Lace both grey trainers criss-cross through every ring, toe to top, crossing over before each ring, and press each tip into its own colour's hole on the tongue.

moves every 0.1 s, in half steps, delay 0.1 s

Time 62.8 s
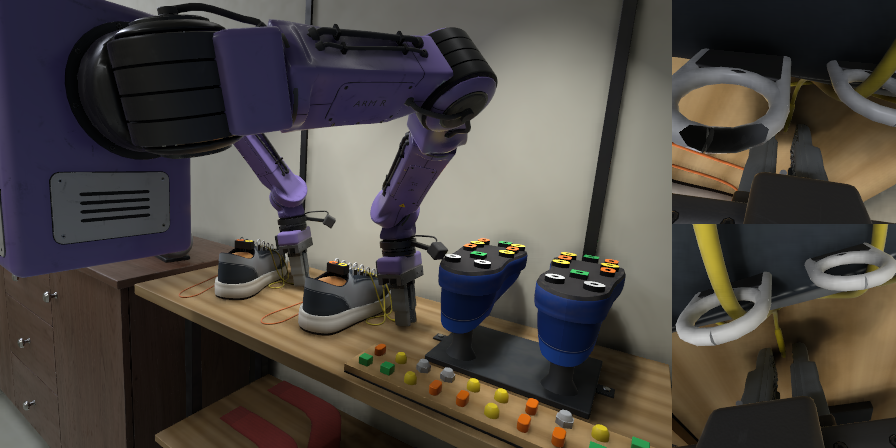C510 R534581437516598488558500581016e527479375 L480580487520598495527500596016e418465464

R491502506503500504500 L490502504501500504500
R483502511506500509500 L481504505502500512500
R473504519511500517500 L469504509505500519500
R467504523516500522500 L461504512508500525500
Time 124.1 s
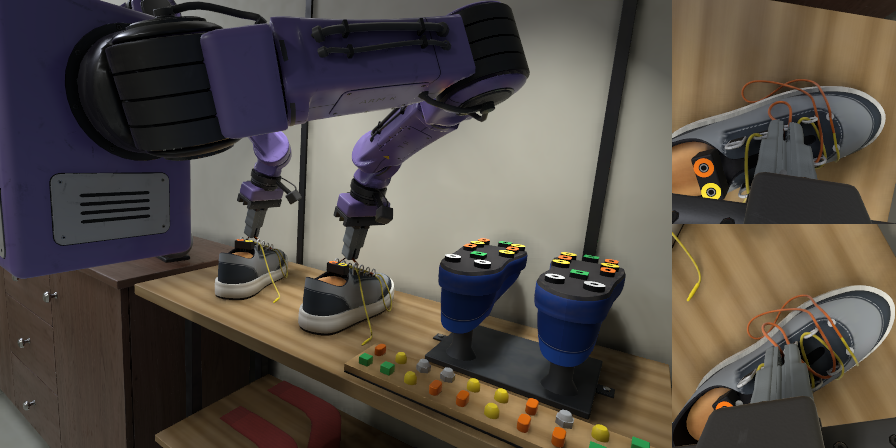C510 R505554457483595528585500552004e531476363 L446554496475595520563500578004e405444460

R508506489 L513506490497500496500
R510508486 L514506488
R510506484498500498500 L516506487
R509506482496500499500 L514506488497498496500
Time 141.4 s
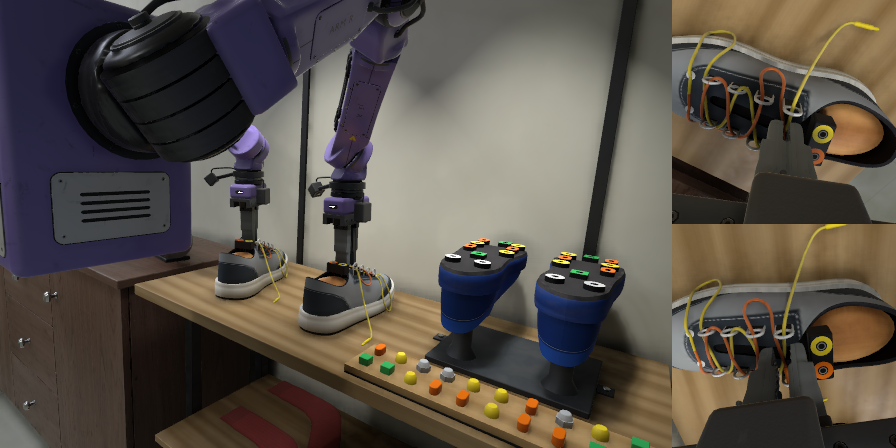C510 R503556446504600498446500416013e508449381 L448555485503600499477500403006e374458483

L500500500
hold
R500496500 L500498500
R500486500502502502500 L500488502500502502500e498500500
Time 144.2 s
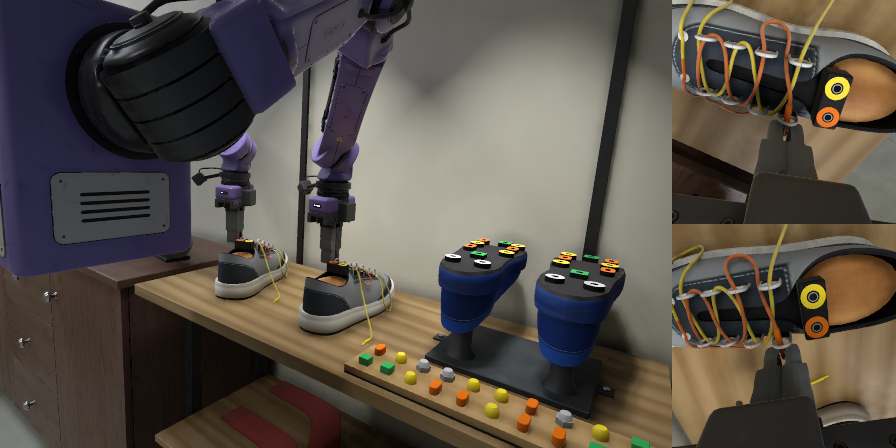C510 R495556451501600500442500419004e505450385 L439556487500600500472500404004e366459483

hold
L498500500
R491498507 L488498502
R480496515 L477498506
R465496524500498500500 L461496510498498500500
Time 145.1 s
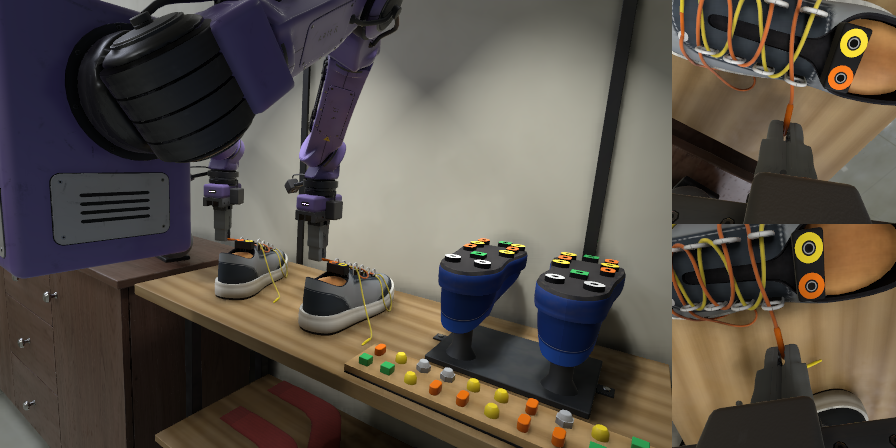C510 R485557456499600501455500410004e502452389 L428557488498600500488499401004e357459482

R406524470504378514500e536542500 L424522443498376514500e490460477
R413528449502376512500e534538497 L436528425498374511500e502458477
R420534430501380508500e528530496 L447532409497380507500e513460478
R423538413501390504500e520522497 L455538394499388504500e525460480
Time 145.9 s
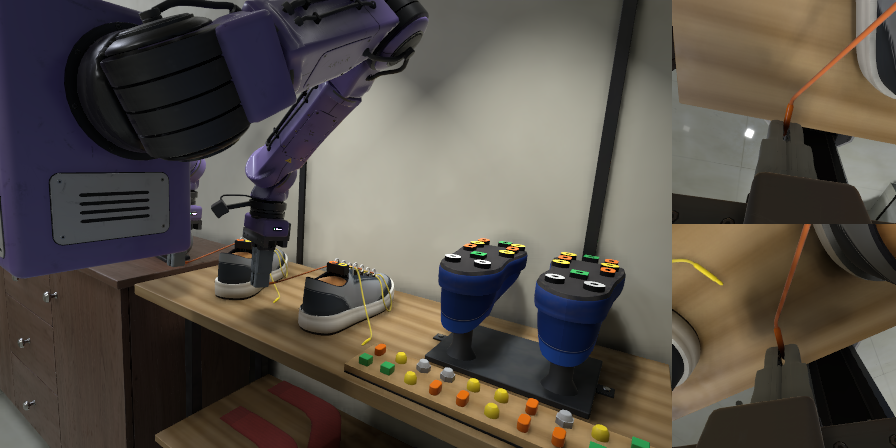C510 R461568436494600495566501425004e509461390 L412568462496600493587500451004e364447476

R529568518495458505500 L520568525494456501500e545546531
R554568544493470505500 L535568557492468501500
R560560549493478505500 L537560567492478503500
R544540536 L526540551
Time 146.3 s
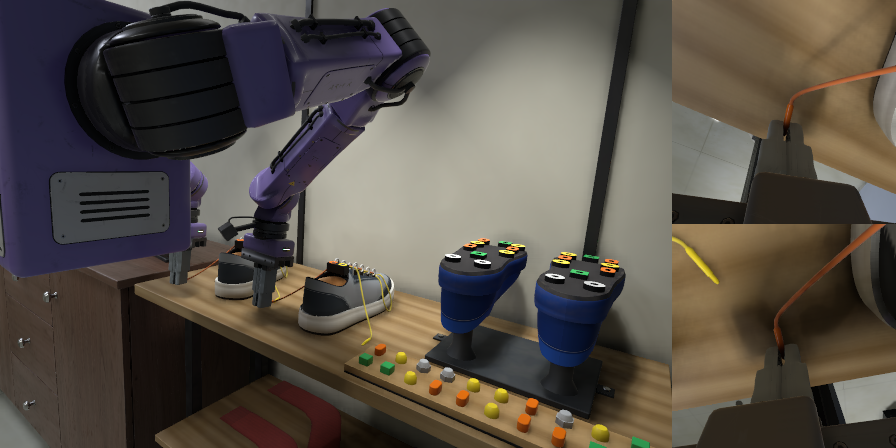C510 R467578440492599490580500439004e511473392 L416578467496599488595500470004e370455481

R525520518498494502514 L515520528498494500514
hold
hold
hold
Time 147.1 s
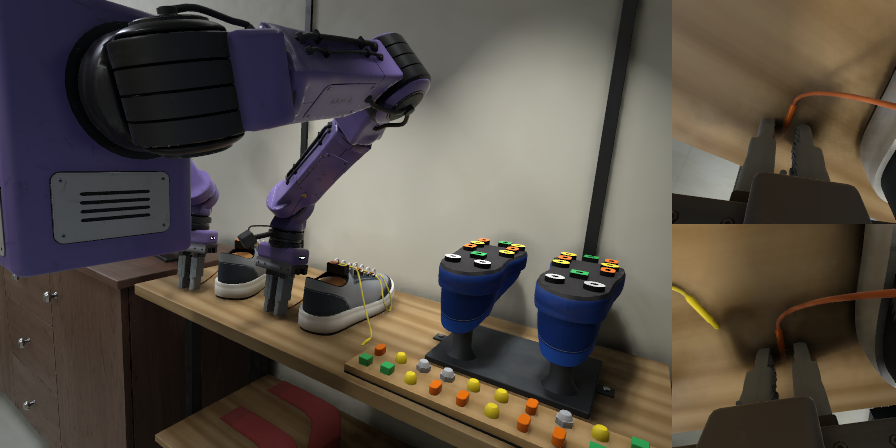C510 R470581443488598483581500442018e512478393 L418581471494598480596500473018e369461484

R509494517433500549500 L507494517419500525500
R509492519431500553500 L509492517414500522500
R504492515439500548500 L510492515424500518500
R502492510459500535500 L509494509447500510500
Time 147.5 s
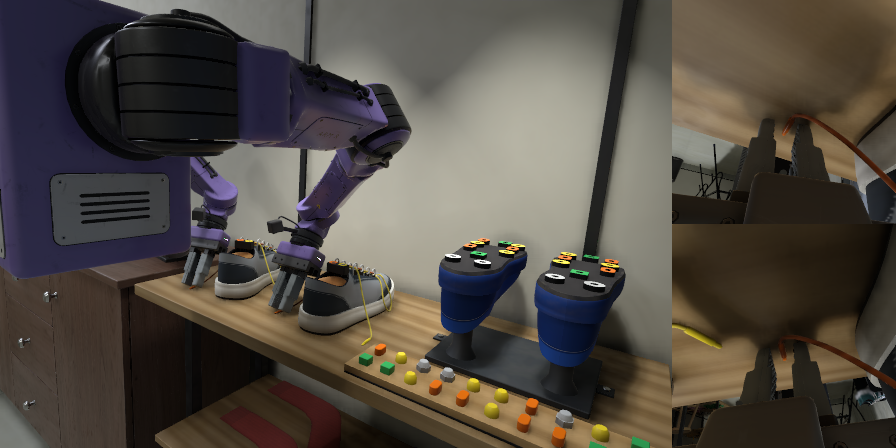C510 R472580446465579451581499441018e505495400 L418580474483579442596501473018e371476489

hold
R500498500491500507500
hold
hold
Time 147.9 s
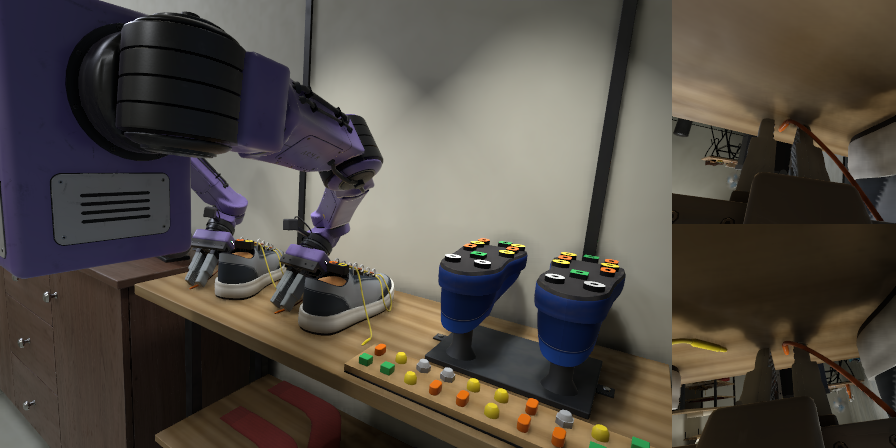C510 R472579446458571443581500441018e499502403 L419579474481571432596500472018e374481489

hold
hold
R502500498500506500500 L498500500500498500500
R501502496500510500500 L498500500
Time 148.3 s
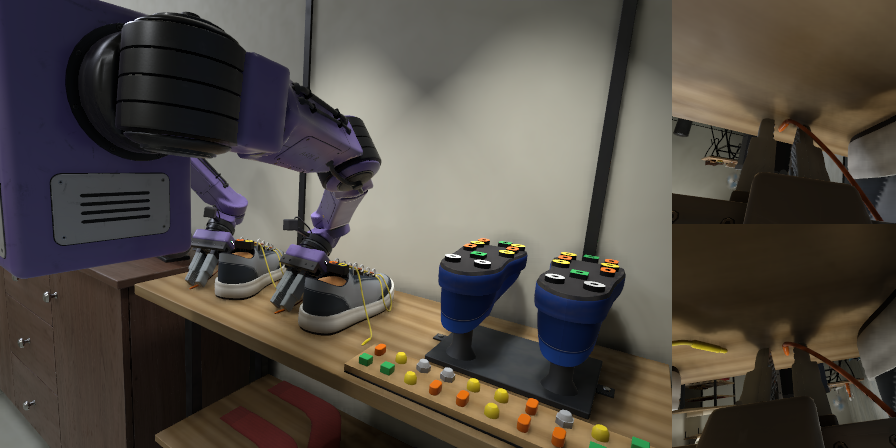C510 R472579446458571443581500441018e499502403 L419579474481571432596500472018e374481489

R503502495500510500500
R502502498500506500482 L500502502500498502482
hold
hold
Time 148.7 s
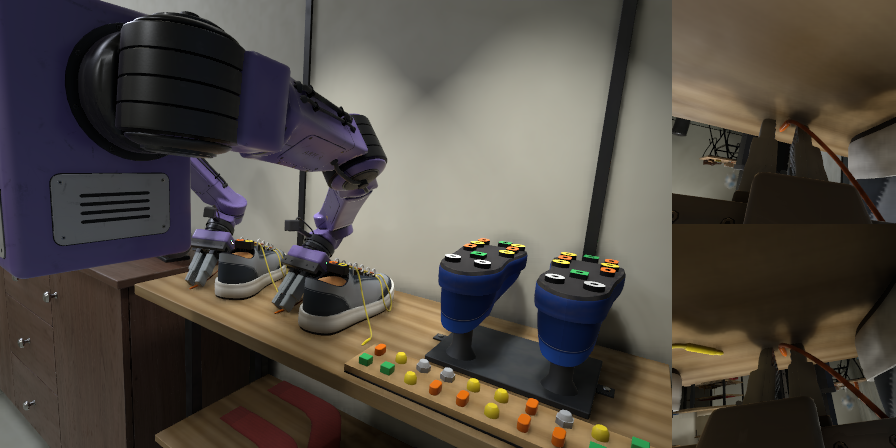C510 R472579445456571445578500437004e501501402 L419579475481571432596500474004e374481489

L500500500
R500496500 L500498500
R500480502506500497500 L500482500506500497500e482488501
R500458502511500492500 L500458502512500496500
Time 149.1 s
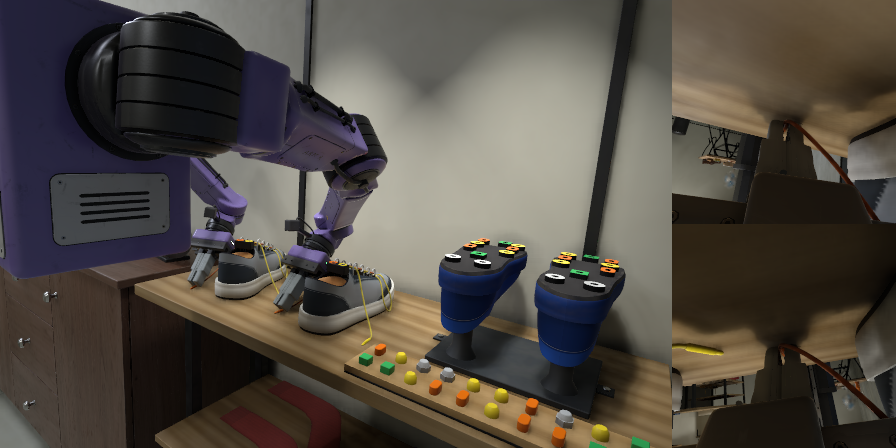C510 R472579446456571445578500437003e501501401 L419579475481571432596500474003e374481489

R503424504518500487500 L501424504521500493500
R503394506522500482500e548394468 L501392506527500492500
R503362508525498480500e544380461 L499364508531500491500
R501342508525498480500e534374456 L499342508531500493500
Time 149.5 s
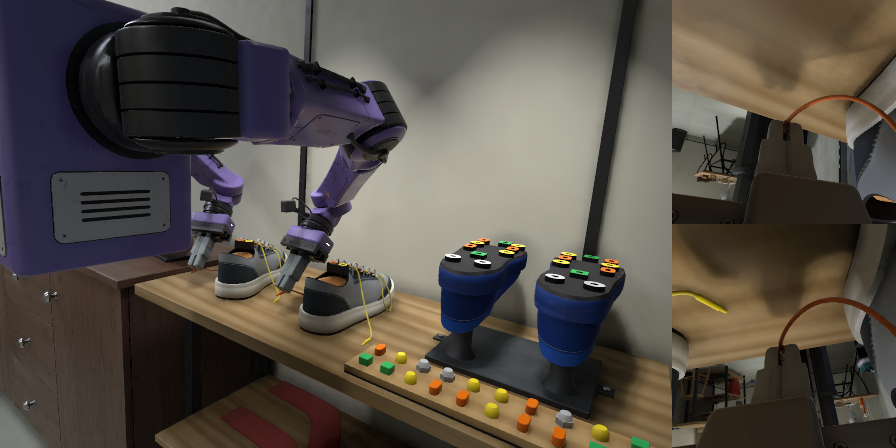C510 R473565447462580453578500437003e508485397 L419565476485580442597500474003e365468487

R502330510525498480500e519372454 L498330511531502493500
R500324510525498480500e507374452 L496324511531502493500
R500324510525496480500e494382452 L496324511531502493500
R500324510525496480500e486388452 L495324509531502491500
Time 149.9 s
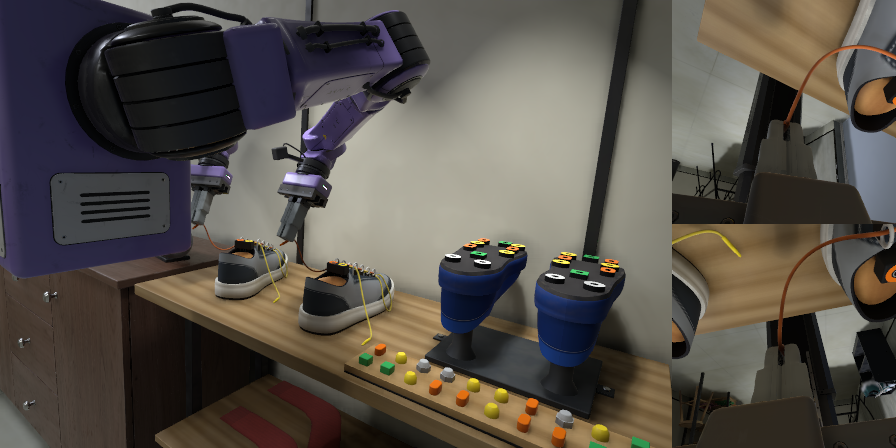C510 R473538449473590466579501438003e511465390 L419538478489590458596500474003e353453478

R502324510525496480500e478396453 L495322509531502491500e441432432
R502324512527496480500e472402452 L496322511531500491500e445442434
R502324512529496477500e466408453 L496322511535500492500e449466447
R502328512531496477500e462416451 L496326513537500490500e452488465
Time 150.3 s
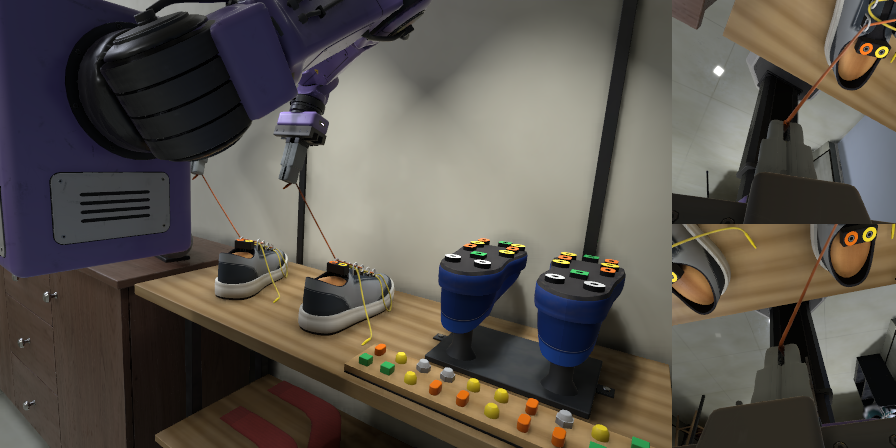C510 R473510450484596479580500440003e507449382 L418510479493596474596499473003e343443468

R500344512536496474500e466424449 L496342513543502489500e456504479
R504374512540498471500e473438446 L498372514548502486500e462514492
R513446504540498469500e499460443 L508442511548500486500e471532511
R524520496538500470500e525486443 L523516506546500487500e483550533
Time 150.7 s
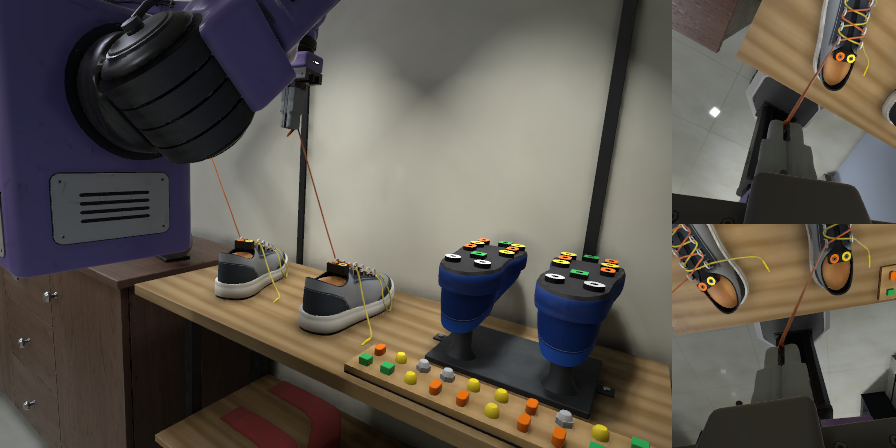C510 R474489452499600499581501442003e503438374 L418489481500600499596500472003e337445465

R536592486534500474500e550510446 L540588500543500489500e499558547
R548634480533500477500e561526450 L554632498539500488500e516550548
R554656473531500479500e564536456 L560654493537500488500e533536543
R556660469531500479500e559538460 L563660488537500488500e553520538
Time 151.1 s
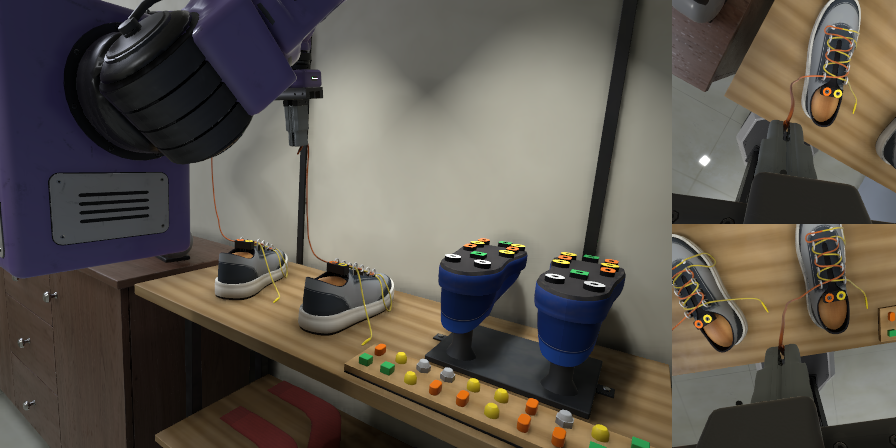C510 R480506450513598518581500441003e511441366 L425505481505598521596501473003e338452472

R555652465534498474500e547534464 L562652484540500486500e578496530
R555640463540498469500e538528470 L564642484548502484500e605478522
R557628463547498464500e529526479 L566628483556502481500e638468515
R555616463551498464500e525530494 L564618484560504480500e673470505
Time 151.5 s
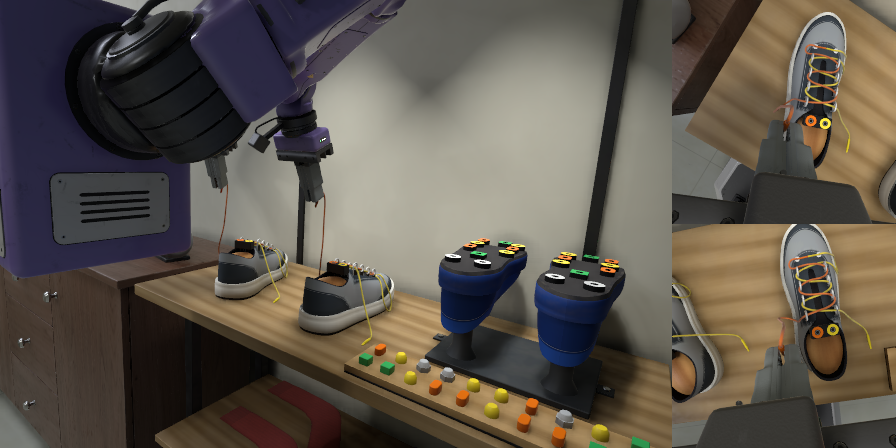C510 R489529444527589537581499441003e518446361 L435528480511589545597501474003e353450477

R546594469547498466500e523534506 L558596483554504481500e676482497
R535568476540498473500e521536515 L546574485544504485500e656494490
R520540487528500483500e512526514 L531546489529502489500
Re506516509 L514524496
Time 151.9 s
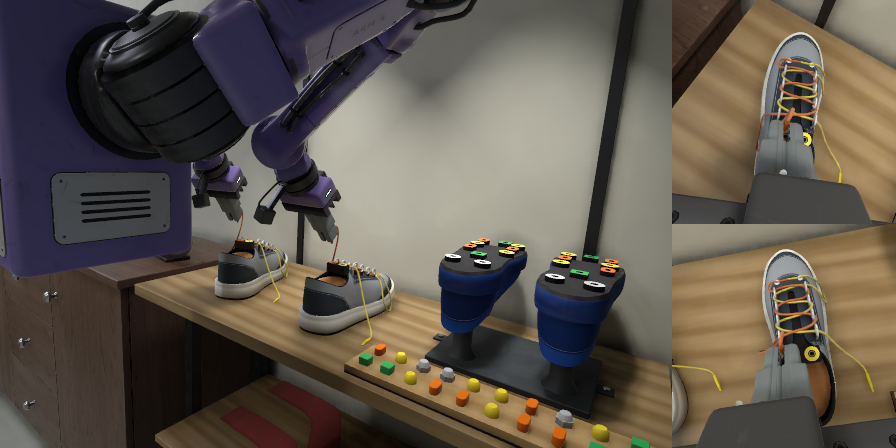C510 R496542440540573556581500442003e522451362 L443542477519573566596500473003e378448476

hold
R500500500502500498500
hold
hold
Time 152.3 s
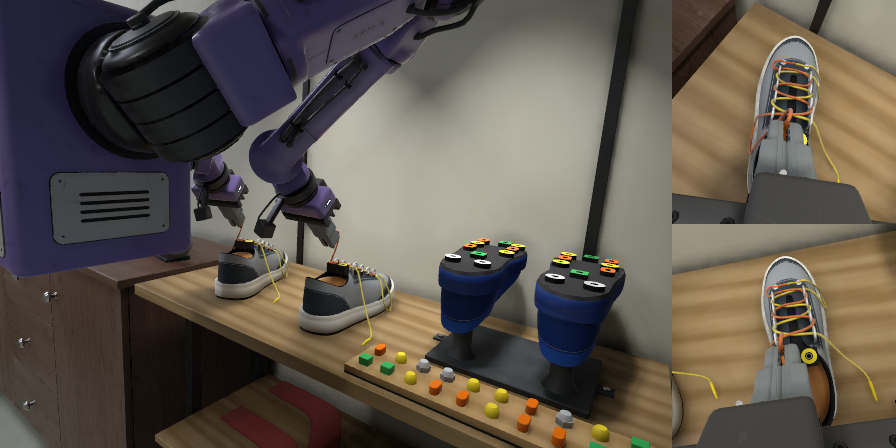C510 R496543440541571558581501442003e522452363 L443543477520571568596500473003e381448476

hold
hold
hold
R500506500 L500506500
R500514500 L500514500
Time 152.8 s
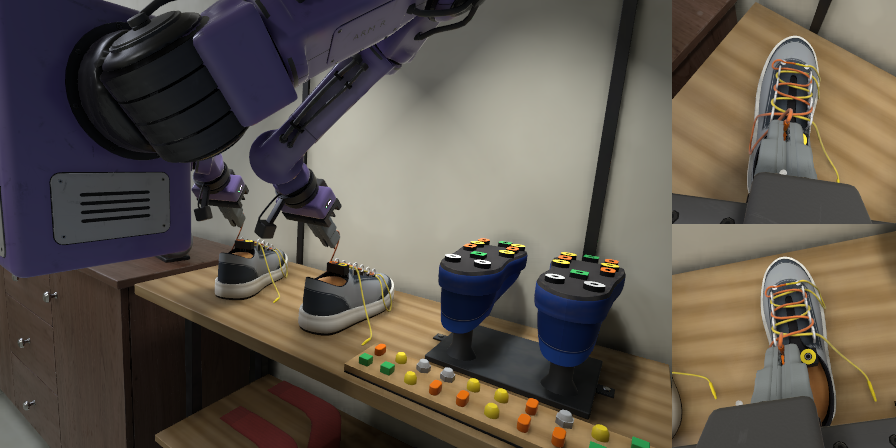C510 R496543440541571558581501442003e522452363 L443543477519571568596500473003e381448476

R500526502 L500526500
R500532502 L500532500
R498530502500498500500 L500532500
R498526500 L500526498
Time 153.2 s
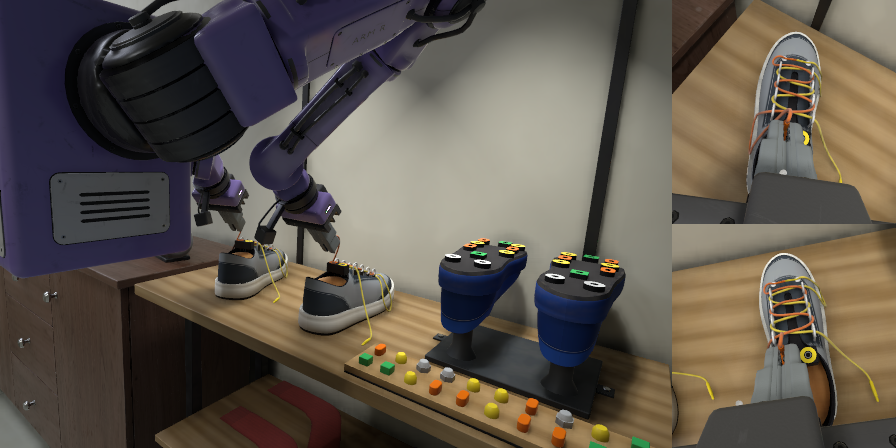C510 R496547440541571558581500442003e522455365 L444546477519571568596500473003e384450476

R500520500 L500520498
R500516500 L500516498
R500512500 L500512500
R500508500 L500510500
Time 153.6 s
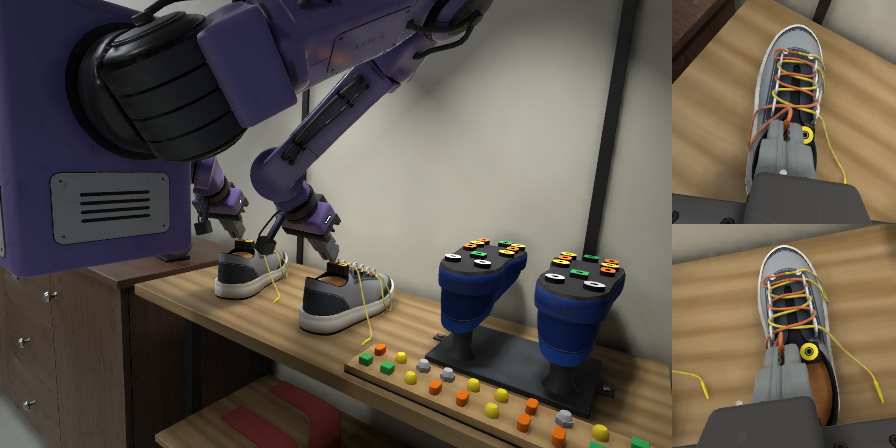C510 R496550440540571558582501442003e522456367 L443550477519571568596500473003e386452476

hold
R500504500
hold
hold
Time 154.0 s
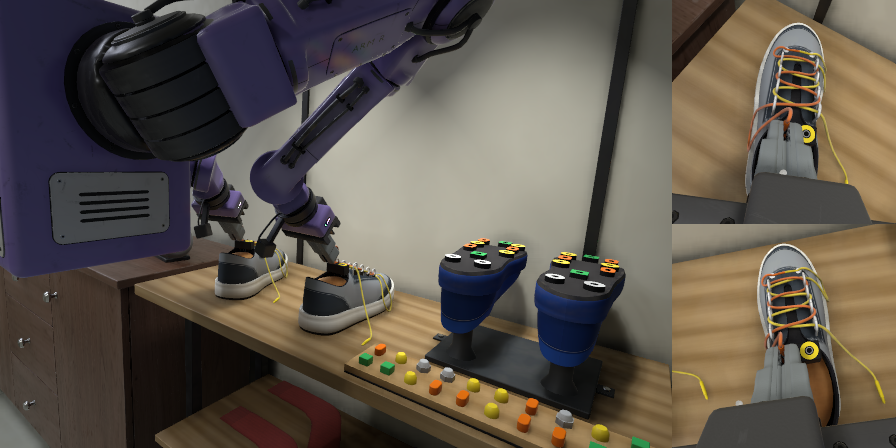C510 R496550440541570558582501442003e523457367 L443551477519570568596500473003e387452476

R500506500 L500506500
R500510500 L500510500
R500514500 L500514500
R500516500 L500516500
hold
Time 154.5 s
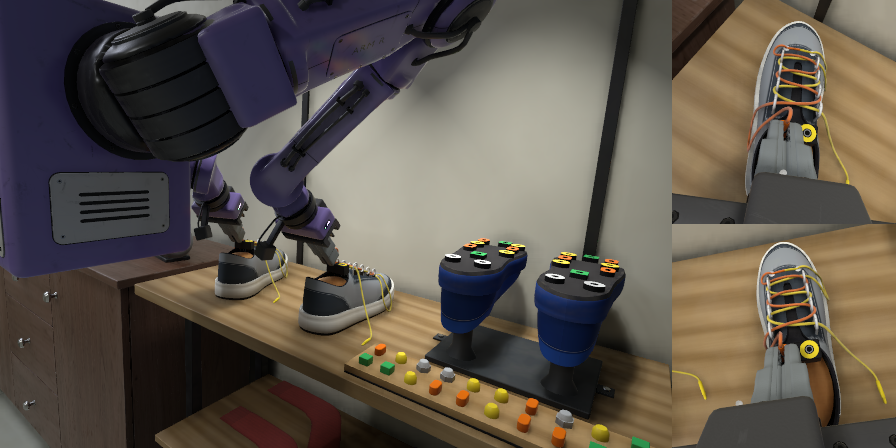C510 R496552440541570559582501442003e523458368 L443552477520570568596500473003e388453477

hold
hold
R500504500 L500504500
R500502500496500503510 L500500500498500500510
R500500500496500503509 L500500500498500500509
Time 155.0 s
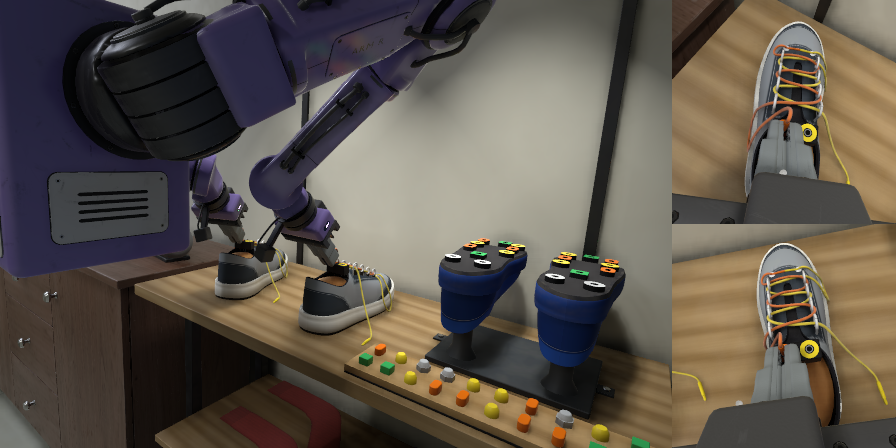C510 R496552440541570559582501442009e523458368 L443552477520570569596500473003e388453476

L500500500498500500500
L500498500
R500494498498500500500 L498494498496500501500
R497482494489500506500 L497480494488500504500e463494508
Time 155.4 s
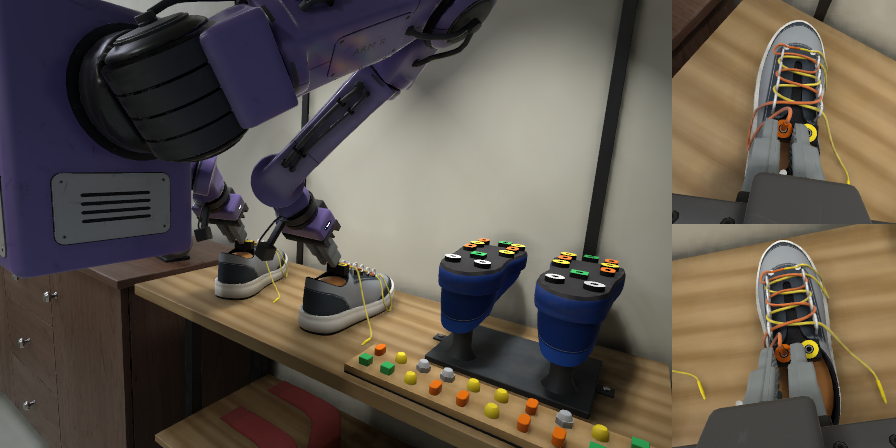C510 R496552440540571558582501442012e523457368 L443552477520571568596500473012e387453477

R494466489478500514500 L496466488475500508500
R491460479466500526500 L499460480459500512500
R493464467455502533506e498462438 L505464469444500517506
R511478444444502543500e514486423 L535478452432500519500
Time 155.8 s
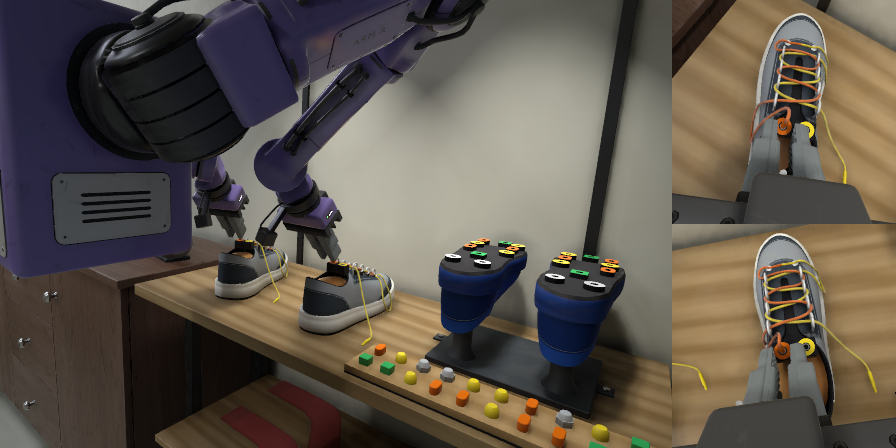C510 R496547438535580548582499442012e522451361 L443547475516580558596500473014e376451478

R534492422435502549500e529512416 L569492436421500523500e507534519
R556506416428502556500e535532430 L593504433413500524500e546556523
R562520419423502561500e535546466 L601516437407500525500e567578528
R560546432415504566500e530562524 L593544451397500528500e580610530
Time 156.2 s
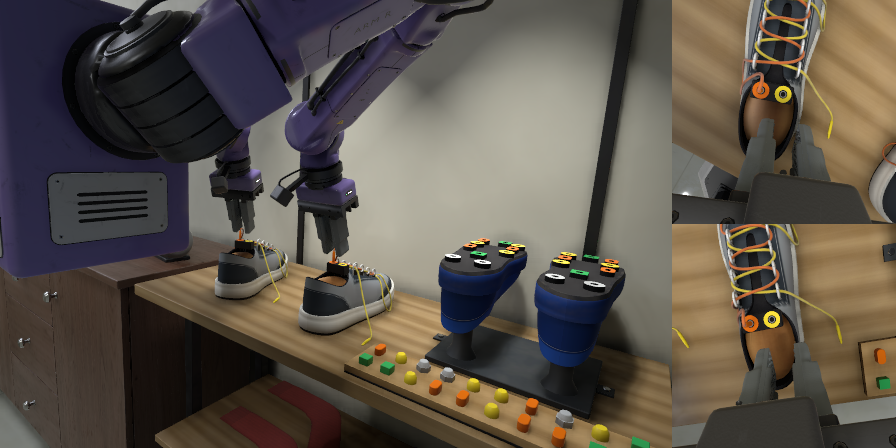C510 R501546427513598516581499441018e526454350 L452546466504598520596501473018e380458481

R552570445410504571500e522580575 L582572465391500529500e591640524
R544596459412504569500e512600614 L565598476393500529500e595664511
R536608470421504563500 L552612482403500525500
R522610482437502550500 L535616488420500521500
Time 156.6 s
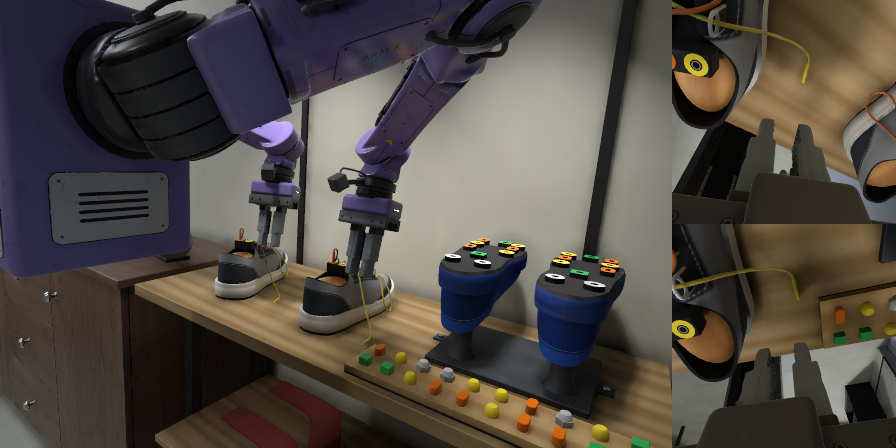C510 R510557418477593470579499439018e529468364 L465556461489593464596501473018e394480484

R511604490454502540500 L517610491439500514500
R504590497468500527500 L505594495457500509500
R500572502478500518500 L498576498473500506500
R500546502 L498550500485500504500
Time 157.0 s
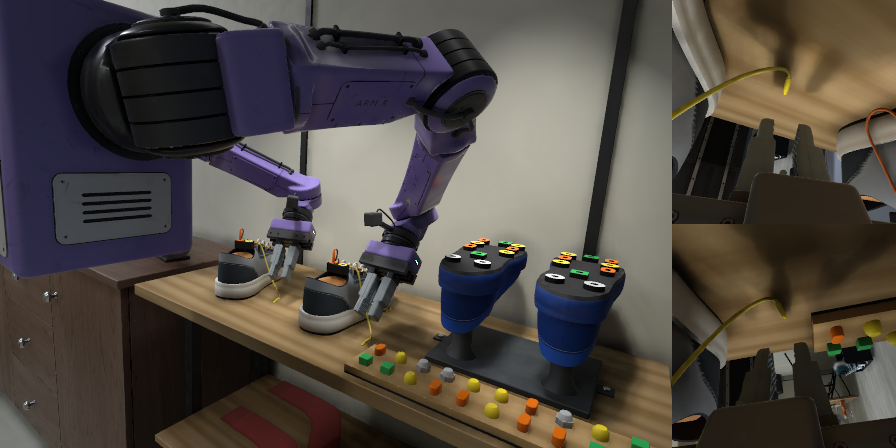C510 R512573416458574447579500439018e525485379 L469572460482574435596500473018e404499479

hold
hold
R500502500
hold
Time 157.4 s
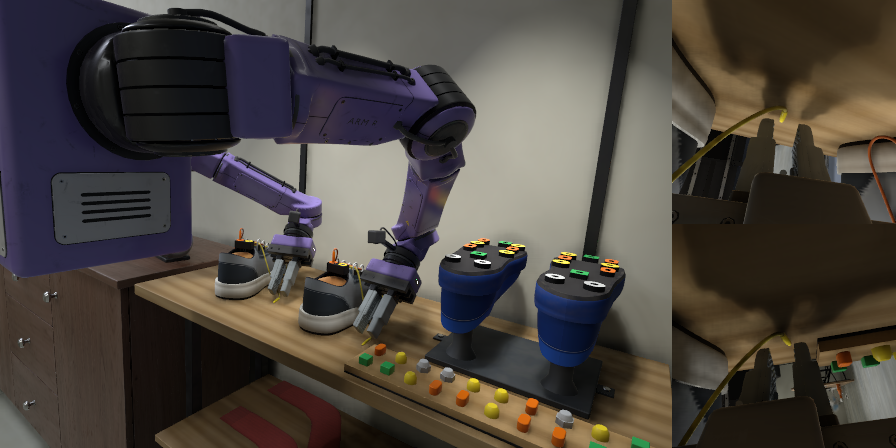C510 R512577417456571444579500439018e524488381 L468577460481571432596500473018e406502478

hold
R502504500500502500500 L498506502
R504508499 L498510502
R504512497 L496512501500498500500
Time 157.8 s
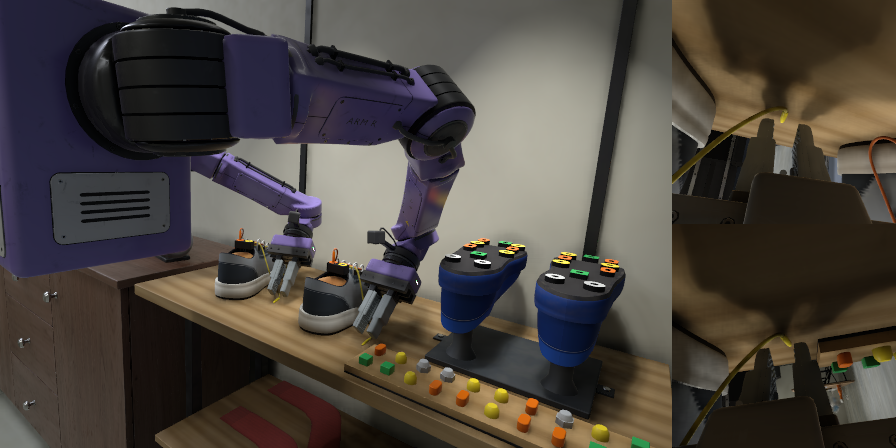C510 R512577417456571445579500438018e524488381 L468577460481571432596500473018e406502478

R504514499500502500500 L498512500
L498510500
R502506500500502500481 L498506500500498500482
R500502500
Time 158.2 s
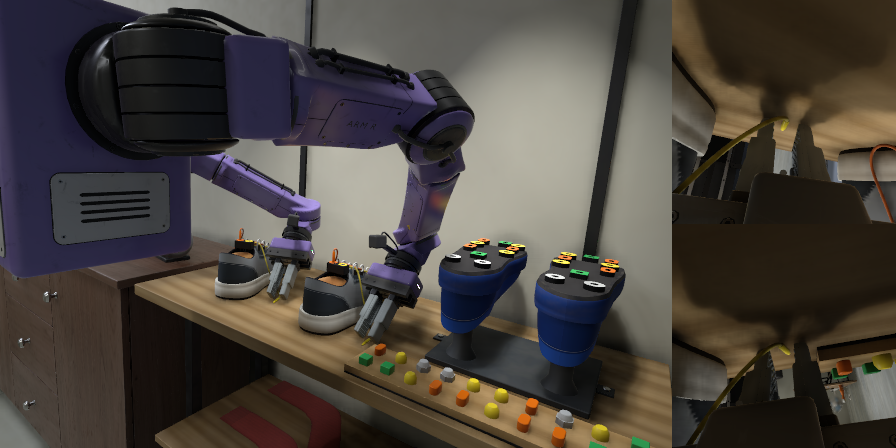C510 R513579417456571445578500437019e524490381 L468579460481571432596500474018e406503478

hold
hold
R498498500 L500498502
R500482502504500497500e510484484 L500482502506500499500e487486510
R500460502509500493500e516460471 L501460504512500496500e479466520
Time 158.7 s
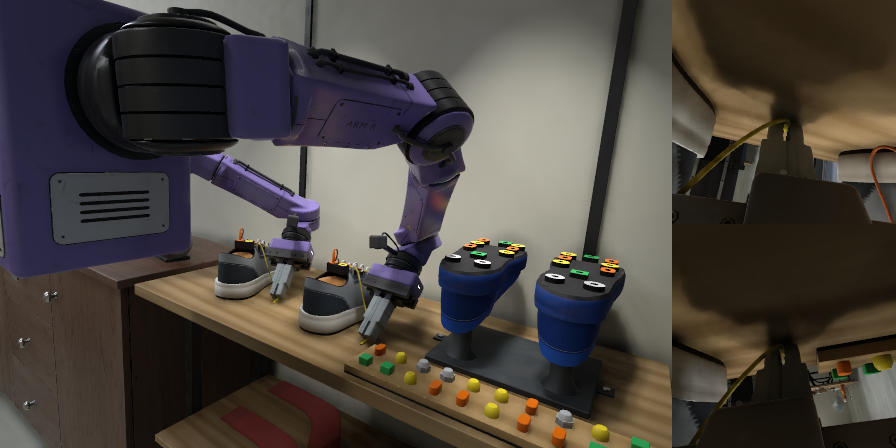C510 R513579417456571445578500437004e524489381 L468579460482571432597500474004e405503478

R505424505516500487500e521424454 L503424506521500495500e466434530
R505394503522498482500e521402440 L503392506527502492500
R507362505525498480500e517386426 L503362506531502491500
R509342503527498480500e509382416 L505342507531502491500
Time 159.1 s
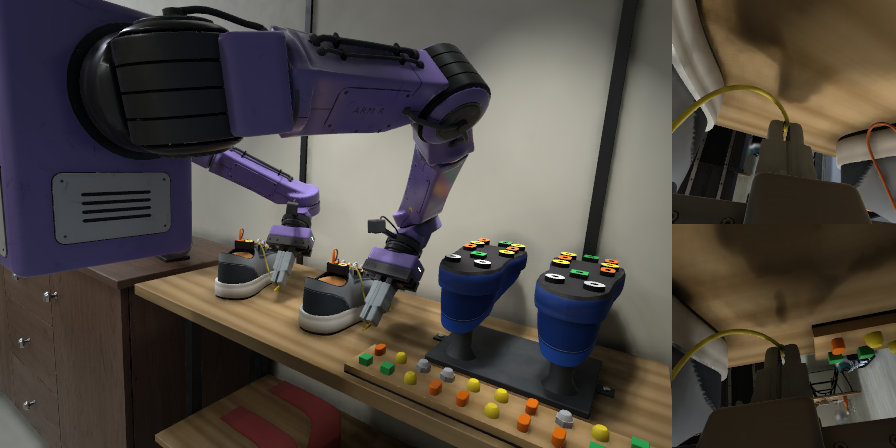C510 R514568417461578452578500437004e527476373 L468568461484579440597500474004e399490483

R511328504525498480500e498386413 L507330507531500491500
R511324502525496480500e489394415 L507324507531500493500
R512324502523496480500e481404418 L509324507531500491500
R512324500525496480500e475414421 L509324507531500491500
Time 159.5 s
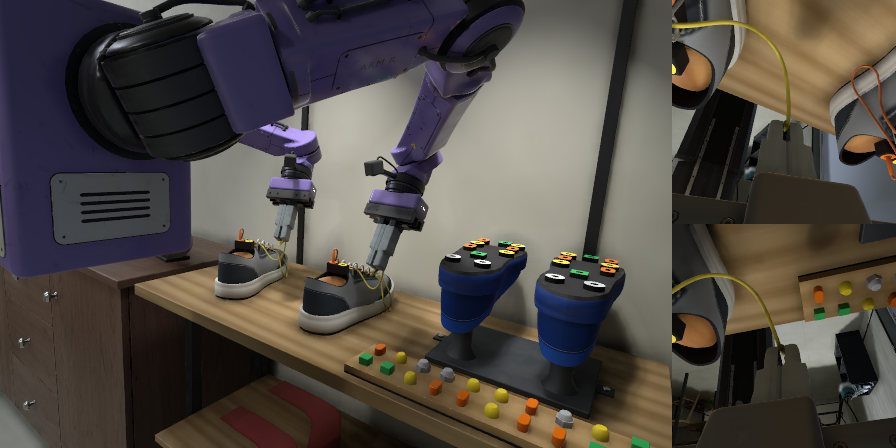C510 R515541418471589464579501439004e527458359 L470541463488589455597500474004e394471482

R512322502525496480500e472422423 L509324507531502491500
R512322502527496480500e466430428 L509324507533502493500
R514322502529496479500e465436433 L509324507535502492500
R514328502531496477500e463444435 L509328509539500490500
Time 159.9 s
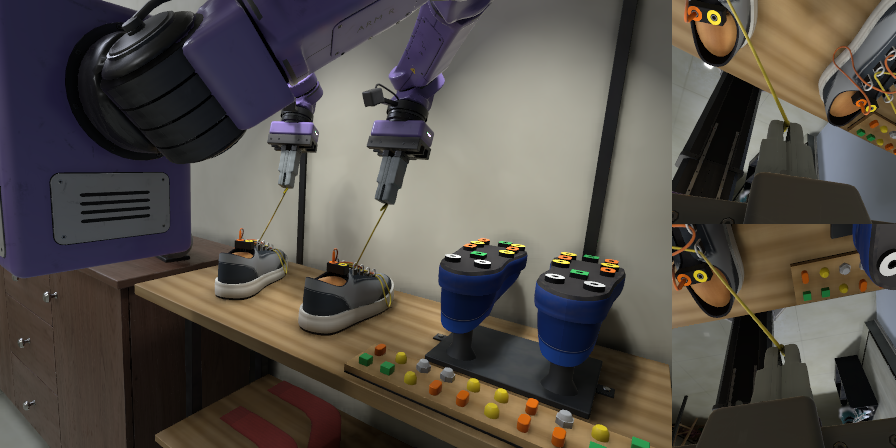C510 R517513419482596477580501440004e522447347 L471513464492596471596500473004e391455476

R514344502536496474500e469458434 L509344509545500487500
R511374504538498470500e478474435 L507374509548500486500
R502446512540498469500 L496444513548500486500
R489520520538500472500 L484518515546500487500
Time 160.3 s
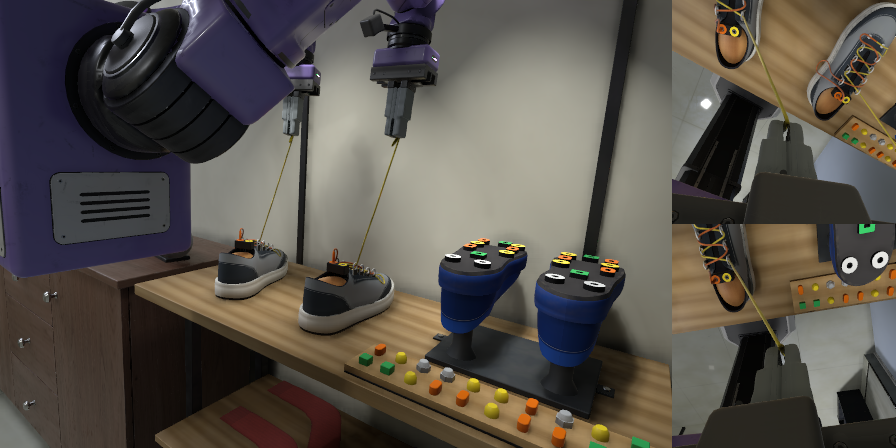C510 R520490419497600496581501442004e518442336 L472490465499600495596500473004e389443468

R477590532536500474500 L467590521543500487500e447502521
R466632540533500477500 L457634525539502488500e445520535
R456654543531500479500 L446656527535502490500e450530540
R452662542531500479500e529538520 L441660523535502490500e459532537
